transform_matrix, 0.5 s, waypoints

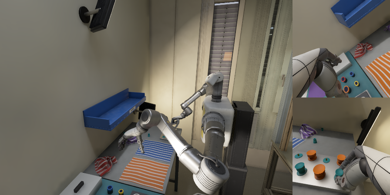R 402 -410 42, 13 45 -88, 98 -17 5, 6, tips 16 36 134, 18 68 135, 7 49 68, -11 46 60. L 488 464 315, 0 0 -100, -100 0 0, 104, tips 9 10 133, 25 -112 135, 7 -113 135, -11 -113 131. Base. Camera 159 1179 831, 31 -91 -28, -95 -32 -1
right matrix: 0.126 0.984 0.127 0.402 0.875 -0.170 0.454 -0.410 0.468 0.054 -0.882 0.042; gripper: 0.006; thumb: 0.016 0.036 0.134; index: 0.018 0.068 0.135; middle: 0.007 0.049 0.068; ring: -0.011 0.046 0.060
left matrix: 0.000 -1.000 -0.002 0.488 -1.000 0.000 -0.001 0.464 0.001 0.002 -1.000 0.315; gripper: 0.104; thumb: 0.009 0.010 0.133; index: 0.025 -0.112 0.135; middle: 0.007 -0.113 0.135; ring: -0.011 -0.113 0.131
base: 0.000 0.000 0.000

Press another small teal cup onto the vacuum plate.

right matrix: 0.127 0.984 0.125 0.402 0.875 -0.171 0.454 -0.409 0.468 0.052 -0.882 0.046; gripper: 0.000; thumb: 0.018 0.051 0.129; index: 0.020 0.050 0.130
left matrix: 0.000 -1.000 -0.001 0.489 -1.000 0.000 -0.001 0.464 0.001 0.001 -1.000 0.315
